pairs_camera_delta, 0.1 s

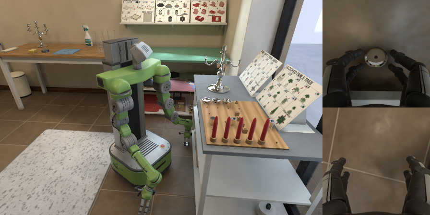R -137 663 1331, -37 86 34, -14 -42 90, 126, tips 18 -74 147, 18 74 147, -18 74 147, -18 -74 147. L 274 378 2084, 1 87 49, 11 -49 86, 55, tips 19 36 147, 18 -35 147, -18 -36 146, -18 36 147. Base. Camera 1379, -1 -87 -49

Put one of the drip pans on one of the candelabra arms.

R: position x=+0 y=+0 z=+0 thumb thumb_x=+0 thumb_y=+0 thumb_z=+0 index index_x=+0 index_y=+0 index_z=+0 middle middle_x=+0 middle_y=+0 middle_z=+0 ring ring_x=+0 ring_y=+0 ring_z=+0 | L: position x=+0 y=+9 z=+5 rotation rx=+0.1 ry=+0.1 rz=-0.1 grip=+1 index index_x=+0 index_y=-1 index_z=+0 middle middle_x=+0 middle_y=+0 middle_z=+0 ring ring_x=+0 ring_y=+0 ring_z=+0 | base forward=+0 left=+0 turn_left=+0.0
